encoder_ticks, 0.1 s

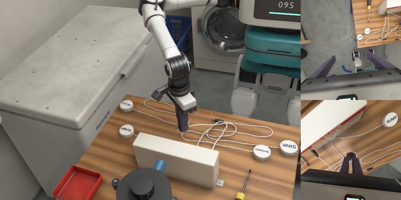R joints 106 40 -117 87 -77 74 -98, 521 -250 78, 0 0 -100, -65 -76 0, 11. L joints 145 39 -115 97 -48 98 -128, 395 195 355, 0 0 -100, 0 -100 0, 128. Torso joints 291. Base. Camera 1218 66 894, -64 -39 -66, -41 90 -14
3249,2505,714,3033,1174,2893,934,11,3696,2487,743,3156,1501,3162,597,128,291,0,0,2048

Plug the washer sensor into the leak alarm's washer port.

3236,2482,714,2955,1187,2895,771,0,3695,2488,742,3158,1500,3160,597,128,293,0,0,2048
